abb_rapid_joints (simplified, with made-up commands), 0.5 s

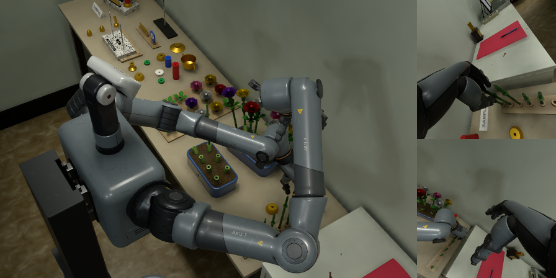R joints 68 73 -24 110 -103 100 -135, 500 -175 1366, 0 0 -100, 100 0 0, 96, tips 17 -13 122, 29 106 124, 6 107 125, -18 107 121. L joints 52 10 -56 74 55 -56 -10, 575 -161 980, 0 -3 -100, -35 94 -2, 22, tips 17 -27 123, 25 -66 125, 6 -66 124, -13 -40 67. Torso joints 801. Base. Camera -193 -765 2333, 37 54 -76, 83 -56 1
T_ROB_R: MoveAbsJ [67.8,73.5,-24.4,110.1,-103.2,100.3,-134.8], v10, fine, tool0;
T_ROB_R: g_MoveTo 96.0;
T_ROB_R: Set_thumb [16.8,-12.7,121.9];
T_ROB_R: Set_index [29.1,105.9,123.5];
T_ROB_R: Set_middle [5.6,107.0,124.6];
T_ROB_R: Set_ring [-18.0,106.8,121.1];
T_ROB_L: MoveAbsJ [51.8,9.7,-55.7,73.5,54.7,-55.5,-9.7], v10, fine, tool0;
T_ROB_L: g_MoveTo 22.1;
T_ROB_L: Set_thumb [16.9,-27.4,123.1];
T_ROB_L: Set_index [25.2,-65.8,124.5];
T_ROB_L: Set_middle [5.6,-66.1,124.5];
T_ROB_L: Set_ring [-13.1,-40.5,66.9];
Set_torso [801.5];
Set_base [0.0,0.0,0.0];

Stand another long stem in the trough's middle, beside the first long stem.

T_ROB_R: MoveAbsJ [67.8,73.4,-24.5,110.1,-103.2,100.3,-134.7], v10, fine, tool0;
T_ROB_L: MoveAbsJ [51.8,9.7,-55.7,73.6,54.7,-55.6,-9.7], v10, fine, tool0;
T_ROB_L: g_MoveTo 11.4;
T_ROB_L: Set_thumb [16.9,-31.4,123.1];
T_ROB_L: Set_index [25.0,-58.9,124.6];
T_ROB_L: Set_middle [5.6,-58.7,124.5];
T_ROB_L: Set_ring [-13.2,-40.5,67.0];
